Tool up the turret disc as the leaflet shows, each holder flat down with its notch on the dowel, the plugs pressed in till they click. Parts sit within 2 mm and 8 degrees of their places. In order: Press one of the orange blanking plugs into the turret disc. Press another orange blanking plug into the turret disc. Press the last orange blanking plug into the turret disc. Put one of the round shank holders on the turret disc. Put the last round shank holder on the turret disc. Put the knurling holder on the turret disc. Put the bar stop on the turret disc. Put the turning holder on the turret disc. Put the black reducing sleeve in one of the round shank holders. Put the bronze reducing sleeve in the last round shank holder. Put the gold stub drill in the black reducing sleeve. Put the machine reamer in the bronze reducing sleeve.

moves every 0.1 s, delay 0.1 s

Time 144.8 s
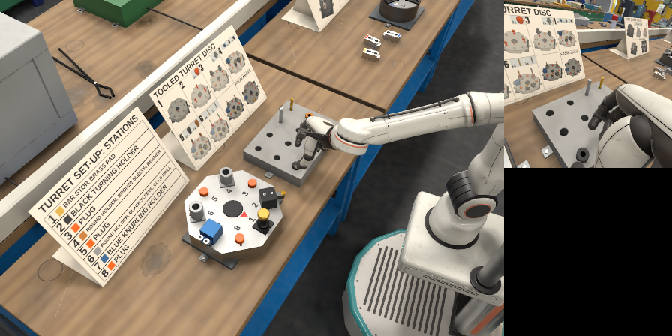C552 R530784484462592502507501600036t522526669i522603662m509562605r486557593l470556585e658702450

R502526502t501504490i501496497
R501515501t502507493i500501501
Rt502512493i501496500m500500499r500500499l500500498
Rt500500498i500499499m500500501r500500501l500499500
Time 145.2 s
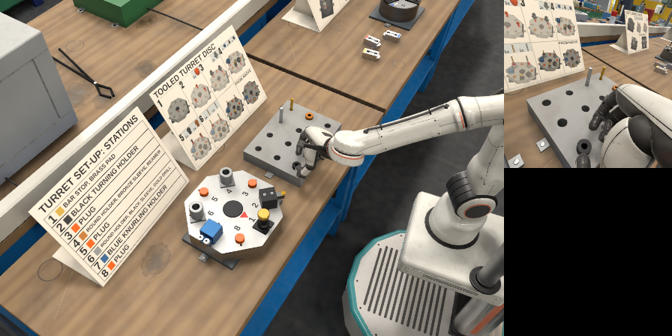C552 R530794485462592503507500600026t523534656i523600657m509562605r486557593l470556585e654702450

Rt500498500r500500501l500500501
R501500500t500498501r500500501l500500501
R501504500500500499500
R501508500t500501500
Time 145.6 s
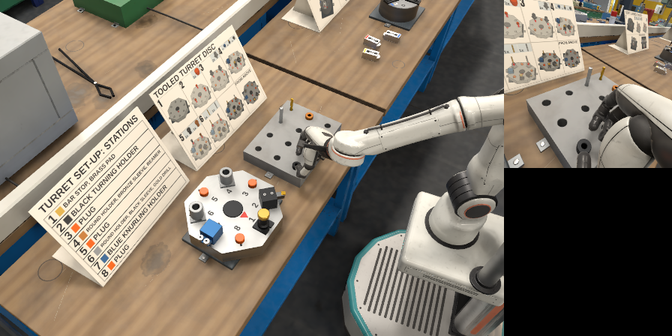C552 R530794485462593503507500600024t524535655i524598656m509562606r486557594l470555585e654702450

R501509500
R501508500
hold
hold
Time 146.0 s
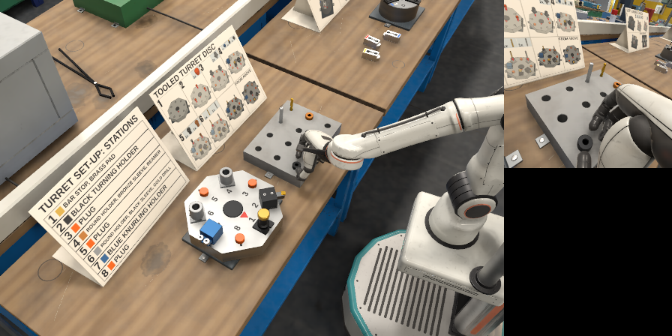C552 R530798485463593503507500600024t524535655i524598656m509562606r486557594l469555585e652702450

hold
Rt501505500i501496501
hold
Ri500495500
Rt500502500i500495500
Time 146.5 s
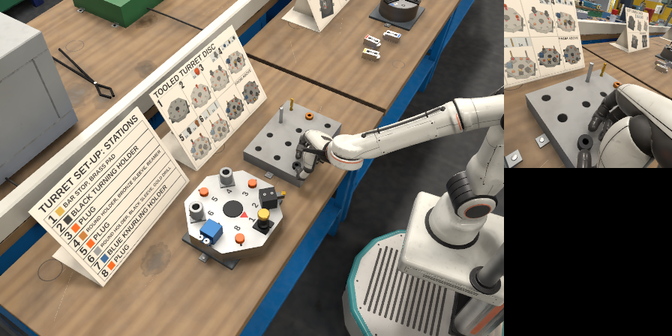C552 R530797485463593503507500600019t524539655i524595657m509562606r486557594l469555585e652702450

Rt500502500i501495500
Rt500502500i501495500
Rt500503500i501495500
Rt500503500i500495500
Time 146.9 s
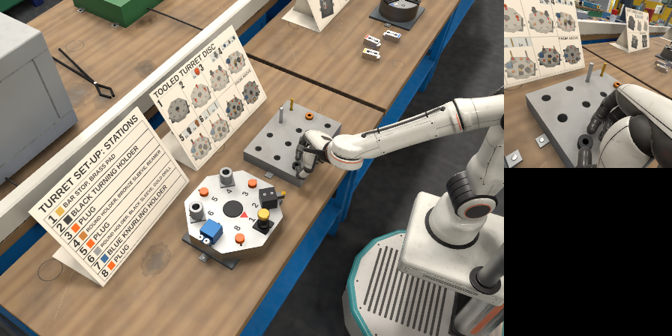C552 R530797485463593503507500600013t525541655i525589657m509562606r486557594l469555585e652702450

Rt500503500i500495500
Rt500504500i500499500
Rt500499499i500499499
Rt500503498i501495498m500500498r500500498l501500499
Rt501507497i502491496m500499495r500500496l501501496
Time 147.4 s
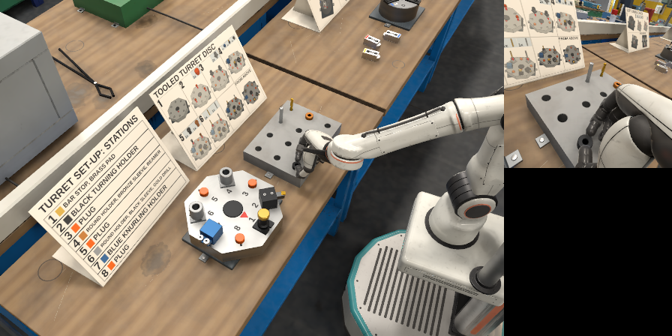C552 R530797485463593503507500600008t525544655i525586657m509562606r486557594l469555585e652702450

Rt501510496i502489495r500500496
Rm500500495r500500496l501501496
Rt501511496i502488495m500500495r500500496l501501496
Rr500500496
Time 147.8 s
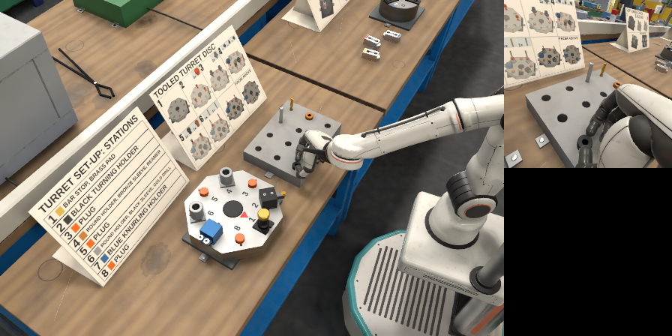C552 R530797485463593503507500600008t524544655i525585657m509561599r486557589l470557580e652702450

Ri502488494m500500496r500501496l500501497
Rm500500496r500501496l500501497
R500497500
R500491500m500501496r499501496l500501497
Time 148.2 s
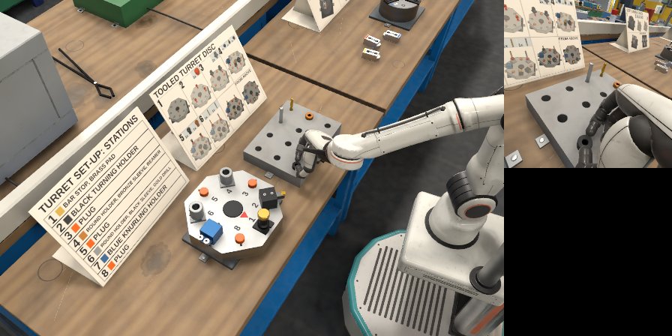C552 R530797485463593503507500600008t524544655i525585657m509561594r486558584l470558576e652702450

R501484500
R501479501
R500474500t502512495m500502498r500502498l500501499
R499468499500499500500
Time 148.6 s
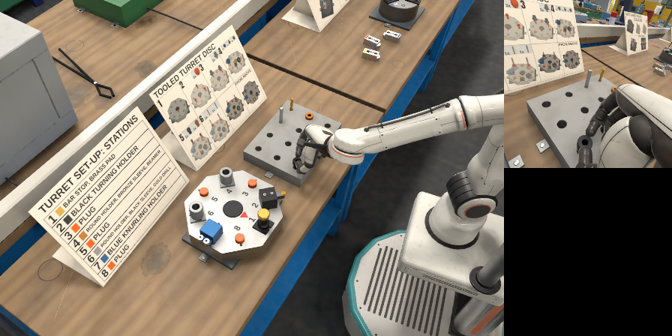C552 R530790485463593503507500600009t524544655i525585657m509562591r486558581l469559573e654702450

R494461497500497500500
R488458494500495500500
R480461488500492500500
R470468481500488500500
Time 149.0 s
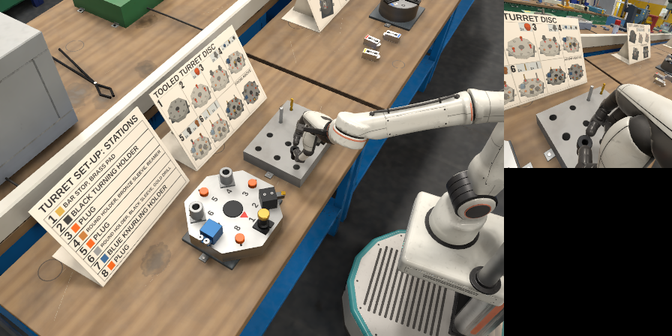C552 R526774482463593501502500600009t525544655i525585657m509564589r486560580l469560573e657702450

R463480477500485500500
R459492475500483501500
R457498474499482501500
R456499473499482501500
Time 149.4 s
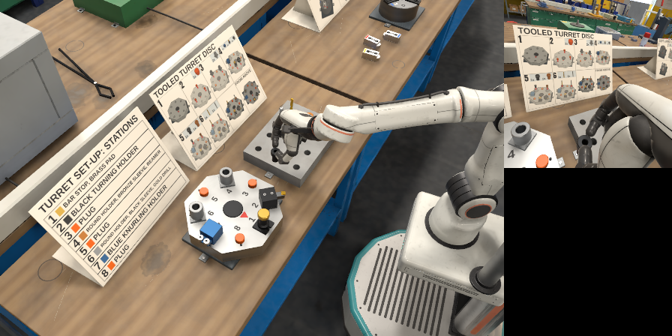C552 R510767472465593493479500598009t525544655i525585657m509564589r486560580l469560573e648702450

R456499474499482502500
R456499473499482502500
R457499474499482502500
R457499474499482502500
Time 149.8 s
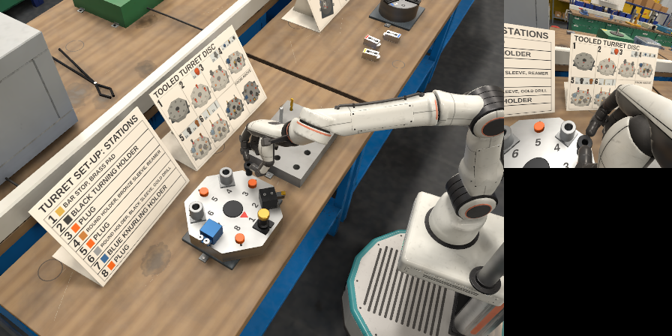C552 R490767459469594483454501589009t525544655i525585657m509564589r486560580l469560573e635704449

R457499474499483502500
R457499474499483502500
R459499475499483503500
R462499477499485503500
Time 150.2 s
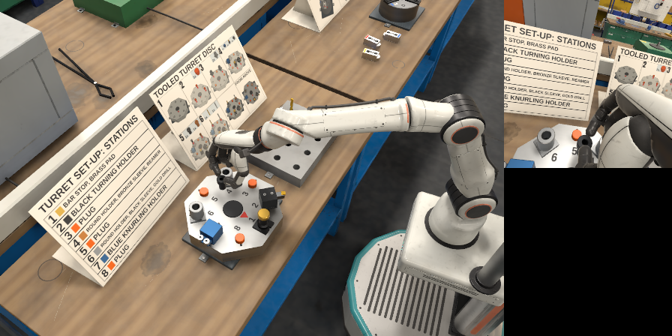C552 R471767448475594475432501573009t525544655i525585657m509564589r486560580l469560573e618710448

R466501480499487502500
R471503483499488502500
R479507487498491502500
R488510493498495502500
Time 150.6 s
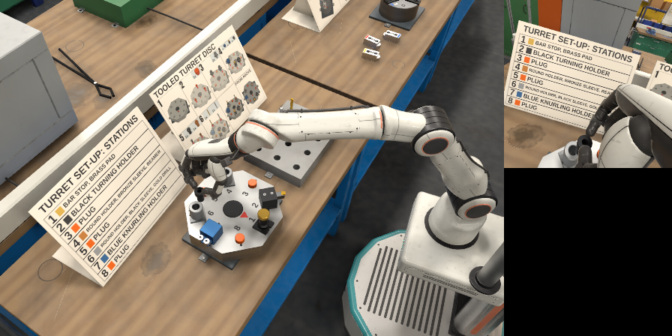C552 R457768439480593471419501558009t525544655i525585657m509564589r486560580l469560573e604718447

R495509497
R499504500
hold
hold
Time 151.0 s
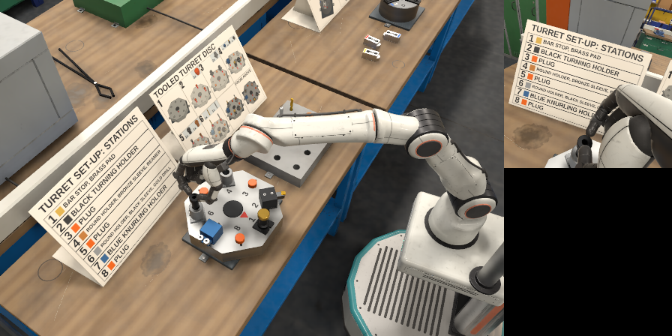C552 R454772437480593469417501556009t525544655i525585657m509564589r486560580l469560573e601721447

hold
R502501501500500501500
R502502501
R502503501
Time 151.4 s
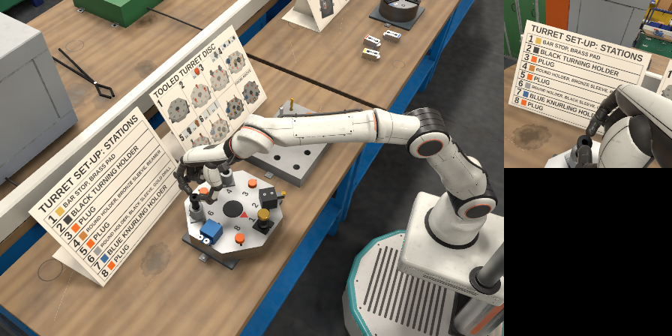C552 R454772437479593469417500556009t525544655i525585657m509564589r486560580l469560573e601720447

R501504501
R501504501
R501504501
hold
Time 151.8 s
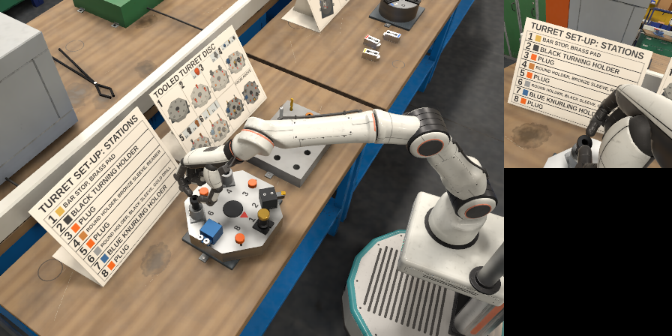C552 R454775437479593469417500556009t525544655i525585657m509564589r486560580l469560573e601720447

hold
hold
hold
R502498500
hold
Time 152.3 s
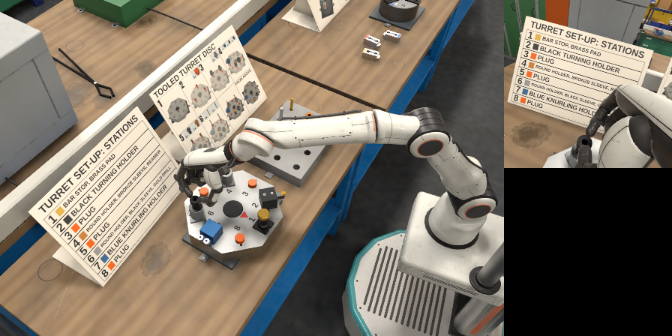C552 R454775438479593469417500556009t525544655i525585657m509564589r486560580l469560573e601720447

hold
R501498501
hold
hold
R502503501
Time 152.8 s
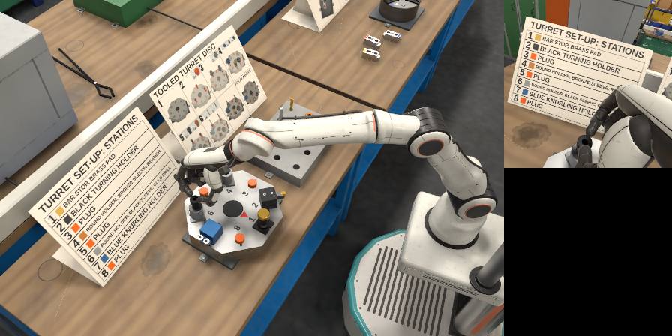C552 R454775438479593469417500556009t525544655i525585657m509564589r486560580l469560573e601720447

R502507500
R501509500
R501508500
R502507501
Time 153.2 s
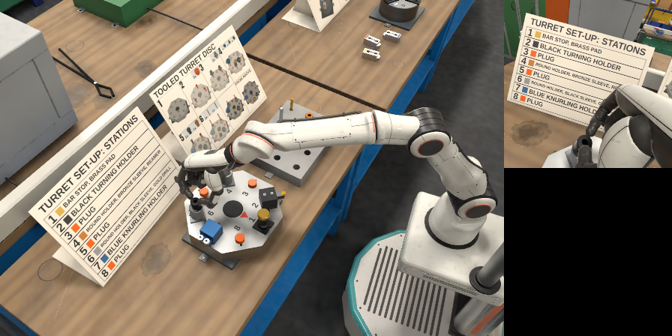C552 R454778437479593469417500556009t525544655i525585657m509564589r486560580l469560573e601720447

R502505501
R501503501
R501502500
hold
